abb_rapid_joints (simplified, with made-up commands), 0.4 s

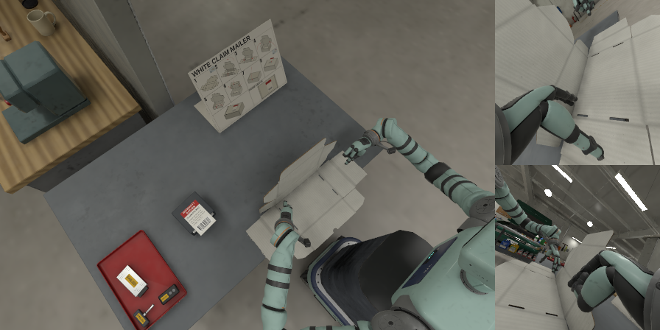R joints 36 36 -5 97 133 -81 -18, 505 -128 913, -8 73 -68, 36 66 66, 0, tips 17 36 68, 15 37 103, 5 37 62. L joints 51 66 -39 114 93 -69 26, 503 182 848, -4 -4 -100, -68 73 0, 81, tips 13 10 103, 18 -89 104, 4 -89 105. Torso joints 175. Base. Camera 462 416 1887, 27 -24 -93, -65 -76 0
T_ROB_R: MoveAbsJ [35.6,36.1,-4.5,97.2,132.7,-81.2,-17.7], v10, fine, tool0;
T_ROB_R: g_MoveTo 0.0;
T_ROB_R: Set_thumb [17.4,36.4,67.7];
T_ROB_R: Set_index [15.4,36.7,103.4];
T_ROB_R: Set_middle [5.1,36.8,62.5];
T_ROB_L: MoveAbsJ [51.2,66.3,-38.7,114.5,93.3,-69.0,25.8], v10, fine, tool0;
T_ROB_L: g_MoveTo 80.6;
T_ROB_L: Set_thumb [12.7,10.4,103.3];
T_ROB_L: Set_index [17.8,-89.2,104.2];
T_ROB_L: Set_middle [3.6,-89.2,105.4];
Set_torso [174.8];
Set_base [0.0,0.0,0.0];

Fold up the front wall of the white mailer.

T_ROB_R: MoveAbsJ [18.5,29.0,-5.3,120.4,114.4,-67.3,-21.5], v300, fine, tool0;
T_ROB_R: Set_thumb [17.4,36.6,67.5];
T_ROB_R: Set_index [15.1,38.3,103.6];
T_ROB_R: Set_middle [5.1,36.8,62.4];
T_ROB_L: MoveAbsJ [58.5,56.2,-42.9,106.2,99.3,-73.1,10.8], v150, fine, tool0;
T_ROB_L: Set_thumb [13.2,10.5,103.3];
T_ROB_L: Set_index [17.8,-89.0,104.3];
T_ROB_L: Set_middle [3.2,-89.7,105.8];
Set_base [-0.1,-0.1,0.0];
